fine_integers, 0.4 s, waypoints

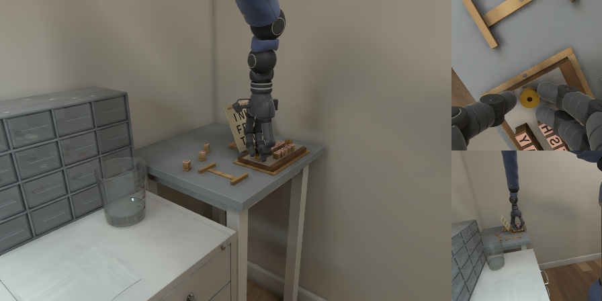R 19 -900 52, -1 0 -100, -6 -100 0, 23, tips 0 -24 177, 15 22 178, -15 22 178. Base. Camera 445 -89 409, -34 -87 -36, -93 37 -1
1893,-89983,5235,-31387,875,123,2286,0,-2354,17672,1517,2170,17811,-1517,2193,17807,0,0,0

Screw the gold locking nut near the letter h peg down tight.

1948,-89980,4816,-31405,878,122,2042,0,-2101,17669,1517,1960,17810,-1517,1984,17802,0,-5,-2
